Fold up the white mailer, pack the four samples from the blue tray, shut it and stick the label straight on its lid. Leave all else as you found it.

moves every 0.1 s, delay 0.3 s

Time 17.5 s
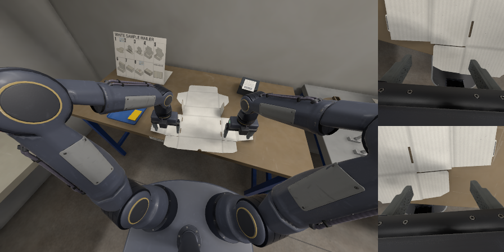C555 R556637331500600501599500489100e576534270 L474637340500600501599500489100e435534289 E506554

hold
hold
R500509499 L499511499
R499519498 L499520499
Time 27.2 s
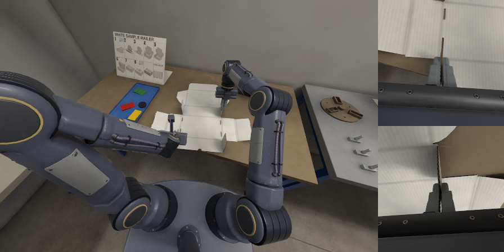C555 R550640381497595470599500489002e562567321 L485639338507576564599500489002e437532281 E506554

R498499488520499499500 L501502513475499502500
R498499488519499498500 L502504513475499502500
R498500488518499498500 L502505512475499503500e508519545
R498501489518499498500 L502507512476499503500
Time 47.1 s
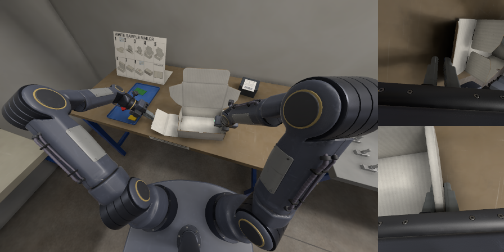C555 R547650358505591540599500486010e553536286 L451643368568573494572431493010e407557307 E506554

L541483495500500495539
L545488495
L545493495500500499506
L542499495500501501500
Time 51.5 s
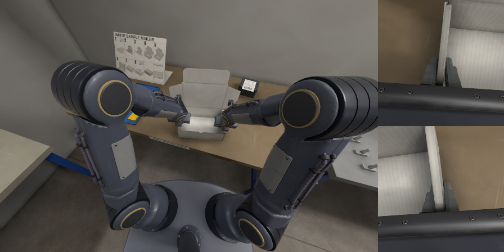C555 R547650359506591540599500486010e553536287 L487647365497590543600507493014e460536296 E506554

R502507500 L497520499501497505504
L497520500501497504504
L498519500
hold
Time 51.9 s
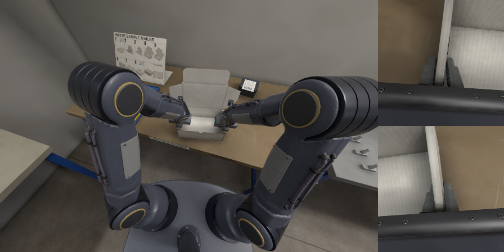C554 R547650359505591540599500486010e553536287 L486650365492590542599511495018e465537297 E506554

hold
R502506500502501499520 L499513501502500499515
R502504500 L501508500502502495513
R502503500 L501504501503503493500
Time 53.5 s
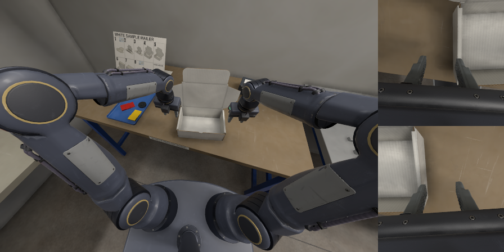C555 R560625347502598519600498498050e570532268 L474624358503599516596502472050e437534288 E506554

R552492459493486499500 L460491484492515502500
R553492460494486499500 L477495490495509502500
R552492461494486499500
R545493465494488499500
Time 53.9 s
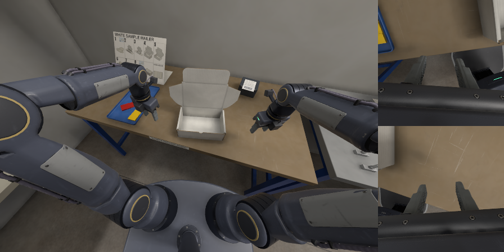C555 R579622332500599511599498517050e579533254 L454619351501600504585501448050e428534279 E506554

R536495471495490499500
R521497483497494499500
R507499493
hold
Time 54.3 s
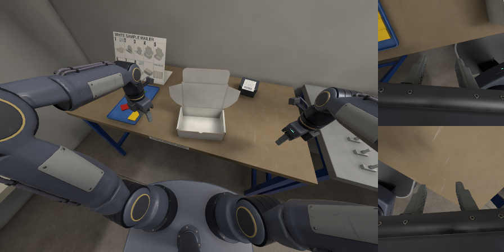C555 R602618315499600502593500538050e581534244 L448618349500600500581500441050e427534278 E506554

hold
hold
hold
L499500498
hold
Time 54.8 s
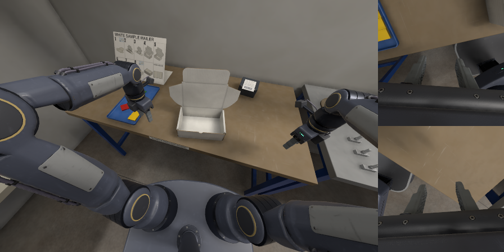C555 R605618312500600500591500541050e581534242 L448618349500600500581500441050e427534278 E506554

hold
hold
B503503500
B510513500
B519525500
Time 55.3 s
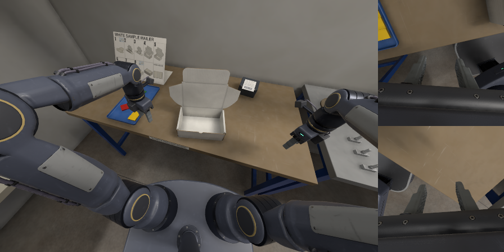C555 R605618312500600500591500541050e581534242 L448618348500600500581500441050e427534278 E506554

B527536500
B532542500
B531542500
B527537500
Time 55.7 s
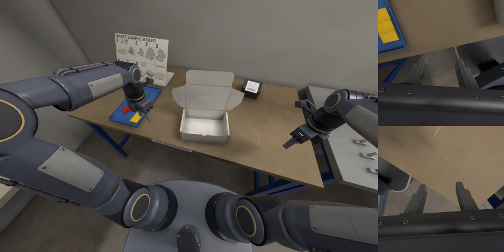C554 R605618313500600501591500541050e582534241 L447618349499600500581500441050e428534277 E506555

B520528500
B511515500
hold
hold
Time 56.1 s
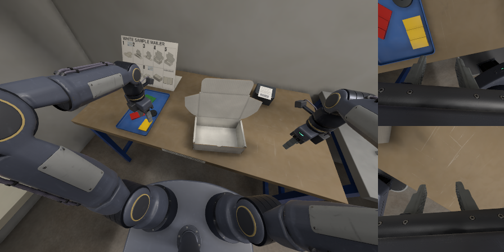C555 R605618312500600500591500541050e583534240 L448618348500600499581500441050e429534276 E506554

hold
hold
hold
hold
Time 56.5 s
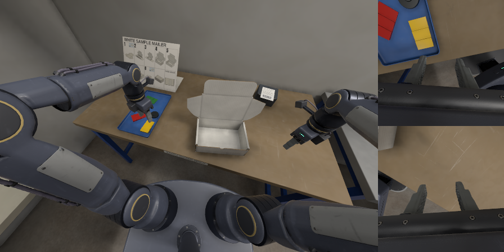C555 R605618312500600500591500541050e580534242 L448618348500600500581500441050e426533278 E506554

hold
L497504518500486500521
L493508538500472500500
L491512550500463500500
L491512553501460500500
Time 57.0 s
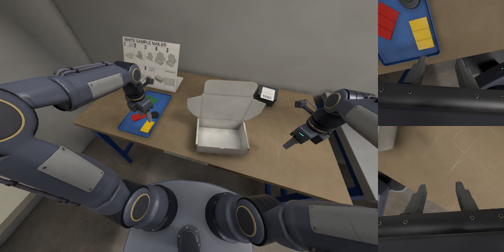C555 R605618312500600500591500541050e581534242 L448618348500600500581500441050e427534278 E506554

L491513554501459500500
L490513554501460500500
L490512554501459500500
L490512554501459500500
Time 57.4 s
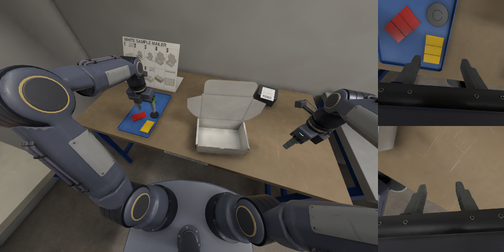C555 R605618312500600500591500541050e581534242 L445622367500600499599500486071e432538295 E506554

L491512555501459500500
L491512554501460500500
L491511548501464500500
L493509540501470500500
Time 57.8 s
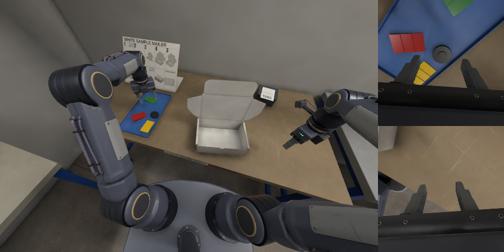C555 R605618312500600500591500541050e581534242 L441628390500600499590500544071e439549315 E506554

L496506524501481500500
L498503509
hold
hold
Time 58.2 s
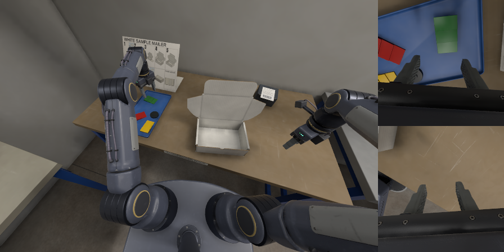C555 R605618312500600500591500541050e581534241 L438633411500600500555500583071e444569333 E506554

L494515502500497500503
L488531504500494500500
L488538503500495500500
L493533501
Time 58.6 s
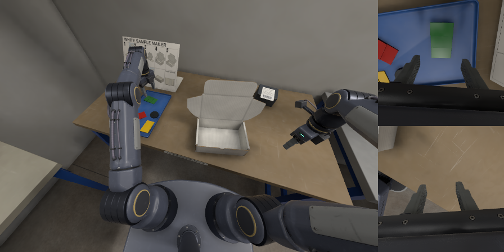C555 R605618312500600500591500541050e581534241 L437633414500600500550500587071e444573335 E506554

L498525500500499500500
L499515499
L500507499
hold
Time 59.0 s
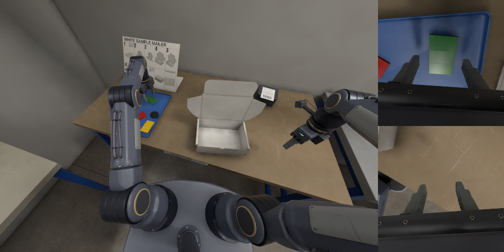C555 R605618312500600500591500541050e581534241 L433647415500600500544500590074e442579338 E506554

hold
L500499499500500500460
L500499499500500500460
L500499499500500500460
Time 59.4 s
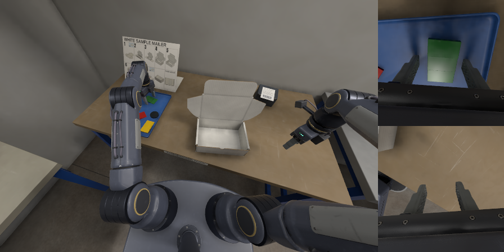C555 R605618312500600500591500541050e581534241 L433652415500600500544500590074e442580338 E506554

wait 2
L500499499501500500460
L500499499501500500490
L500499499500500500490
L499499499500500500490
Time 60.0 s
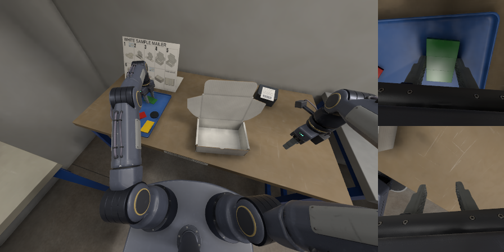C555 R605618312500600500591500541050e581534242 L433652415500600500544500590049e442580338 E506554

hold
hold
hold
hold
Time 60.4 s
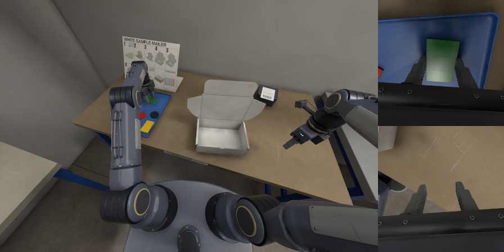C555 R605618312500600500591500541050e581534241 L433652415500600500544500590049e442580338 E506554

hold
L501480499
L502463495
L509461482500498500500
L517472467499497500500
L523479456500496500500
L527485448500495500500
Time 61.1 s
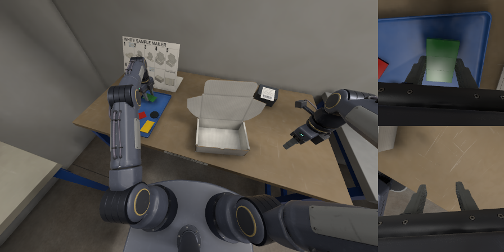C555 R605618312500600500591500541050e581534241 L434644415500600501544499590049e442576336 E506554

L529489444499494500500
L530490443499494500500
L530489442499494500500
L530489442499494500500
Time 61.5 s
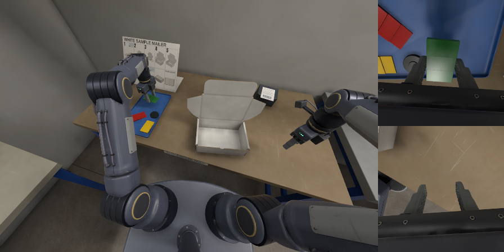C555 R605618312500600500591500541050e581534242 L442635398500600501538499592049e445554322 E506554

L530490443499494500500
L530490443499494500500
L530490443499494500500
L530490443499494500500
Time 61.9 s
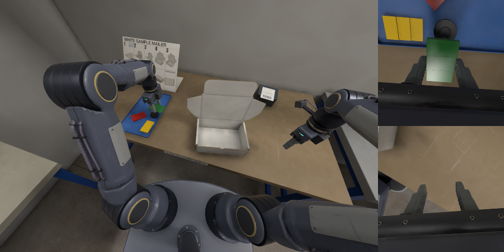C555 R605618312500600500591500541050e581534242 L455630374500600501530499595049e447539303 E506554

L533490445499494500500
L537490450500495500500
L544493461500496500500
L554495473499497500500
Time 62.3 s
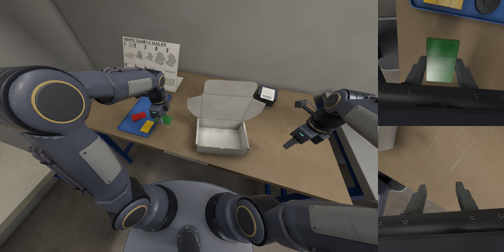C555 R605618312500600500591500541050e581534242 L466627353500600501522500597049e443532285 E506554

L561498485499497499500
L563499493
L563499496500499499500
L564499497500499500500
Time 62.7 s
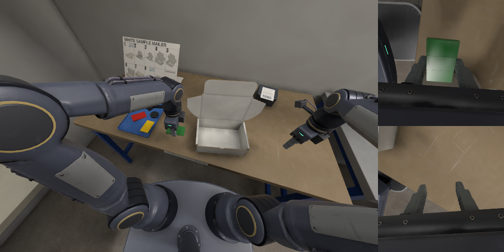C555 R605618312500600500591500541050e581534242 L484624335499600501516499599049e444530278 E506554

L565499497
L565500496500499499500
L563500496500498499500
L563499496
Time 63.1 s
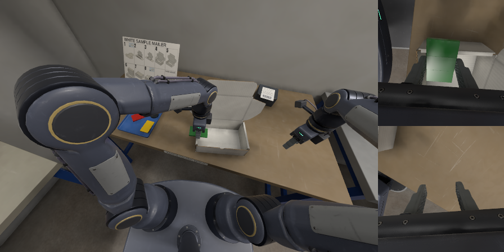C555 R605618312500600500591500541050e580534242 L514623331499600500513500599049e462532283 E506554

L557508497
L545523497501499499500
L528537499
L512548500
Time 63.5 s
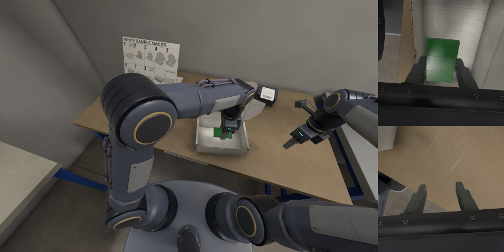C555 R605618312500600500591500541050e580534242 L542623330499600500511500599049e482538286 E506554

L501549500
L498540500
L498529500
L498516500500500500514
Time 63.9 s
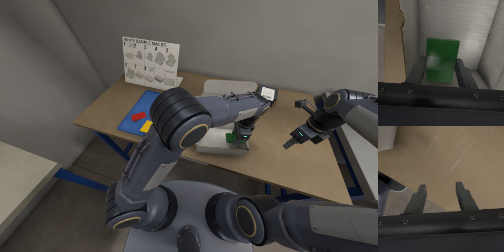C555 R605618312500600500591500541050e580534242 L555638329499600500510500600049e496547289 E506554

L498507499500500500509
hold
hold
hold
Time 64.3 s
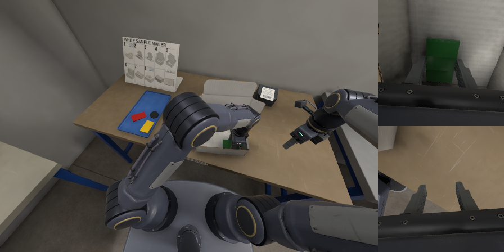C555 R605618312500600500591500541050e580534242 L555651329500600500510500600049e500551292 E506554

hold
hold
hold
hold
